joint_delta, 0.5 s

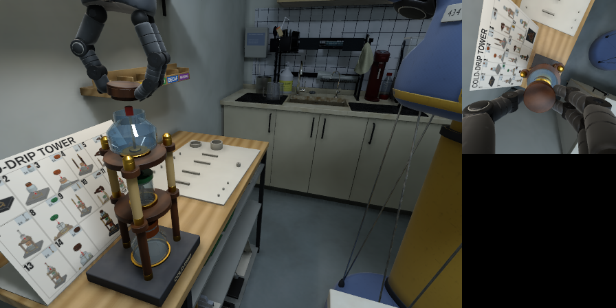R joints 113 4 -120 67 -72 26 -14, 954 38 426, 10 -4 -99, -96 25 -11, 49, tips 0 -37 176, 15 35 178, -15 34 178. Torso joints 847. Base. Camera 873 517 492, -21 -89 -40, -97 23 1

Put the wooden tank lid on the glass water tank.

R499501501502501498501485t500520495i500484496m500484496 B500500500
